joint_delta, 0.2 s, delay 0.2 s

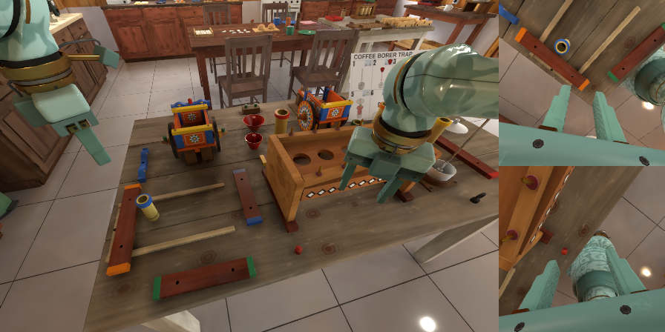R joints 120 53 -103 122 135 -105 128, 414 -223 234, 0 -1 -100, -46 -89 1, 60. L joints 118 57 -87 113 153 -129 57, 434 265 316, 0 0 -100, -73 -68 0, 30. Torso joints 290. Base. Head 0 45. Camera 167 0 548, 71 0 -71, 0 -100 0

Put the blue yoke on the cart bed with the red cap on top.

R353433500533320584405500 B500500500
